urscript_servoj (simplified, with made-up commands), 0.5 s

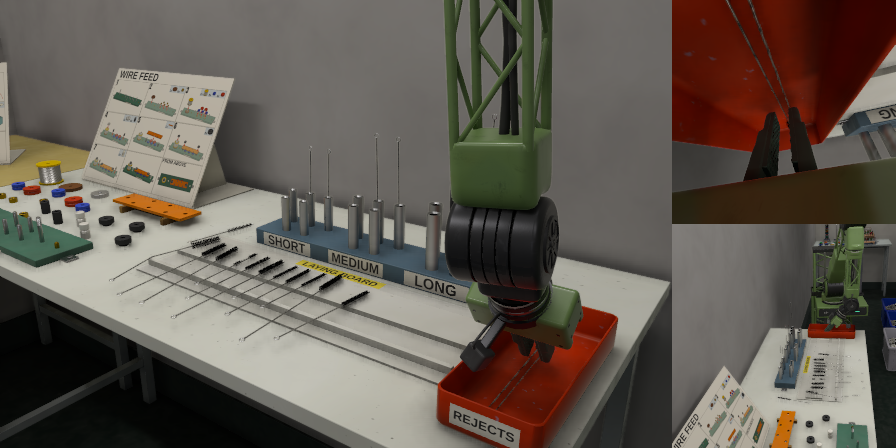R joints -5 39 147 -83 36 9, 506 -101 797, -9 -59 -80, 99 -16 0, 14. Torso joints 562. Base. Camera 401 610 1206, 45 -83 -33, -88 -47 -1
servoj([-0.0900, 0.6731, 2.5605, -1.4448, 0.6284, 0.1501])
rq_move(221)
set_torso([0.562])
set_base([0.000, 0.000, 0.0000])

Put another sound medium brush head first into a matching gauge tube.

servoj([-0.0886, 0.6175, 2.5266, -1.3272, 0.6449, 0.0025])
set_base([0.000, 0.000, -0.0001])
